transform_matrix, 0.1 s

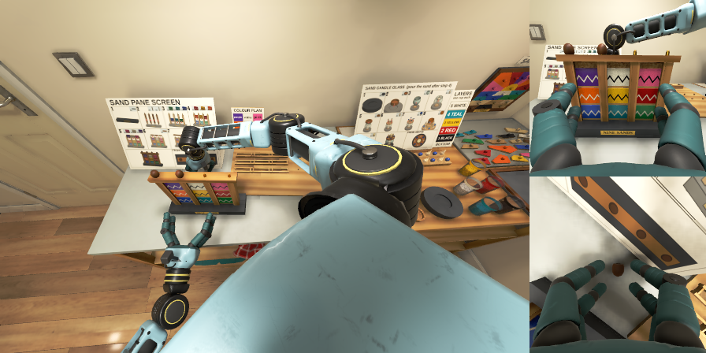R 601 -216 51, 25 -3 -97, -11 -99 0, 33, tips 18 -24 131, 19 25 131, -19 24 131, -19 -25 131. L 398 -54 149, 65 -75 9, -75 -66 0, 110, tips 19 63 131, 19 -63 131, -19 -63 131, -19 63 131. Base. Head -49 55. Camera 101 -54 659, 37 -43 -82, -75 -66 0
right matrix: 0.960 -0.114 0.254 0.601 -0.110 -0.994 -0.028 -0.216 0.256 -0.001 -0.967 0.051; gripper: 0.033; thumb: 0.018 -0.024 0.131; index: 0.019 0.025 0.131; middle: -0.019 0.024 0.131; ring: -0.019 -0.025 0.131
left matrix: -0.056 -0.755 0.654 0.398 0.064 -0.656 -0.752 -0.054 0.996 0.000 0.085 0.149; gripper: 0.110; thumb: 0.019 0.063 0.131; index: 0.019 -0.063 0.131; middle: -0.019 -0.063 0.131; ring: -0.019 0.063 0.131
base: 0.000 0.000 0.000
head: -0.847 0.966

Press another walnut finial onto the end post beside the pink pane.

right matrix: 0.984 -0.158 0.077 0.591 -0.158 -0.987 -0.006 -0.213 0.077 -0.006 -0.997 0.050
left matrix: -0.056 -0.755 0.653 0.398 0.064 -0.656 -0.752 -0.054 0.996 -0.001 0.085 0.149
